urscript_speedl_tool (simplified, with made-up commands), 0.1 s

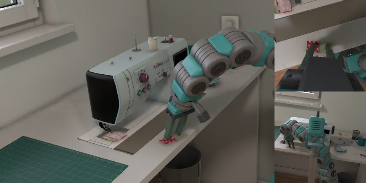R 54 581 1054, -23 91 35, 83 0 55, 34. Camera 621, -4 38 93, 100 10 0

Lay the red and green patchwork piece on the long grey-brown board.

speedl(in_tool([-0.001, -0.010, 0.000, 0.00, 0.00, 0.00]), a=5)
rq_move(178)
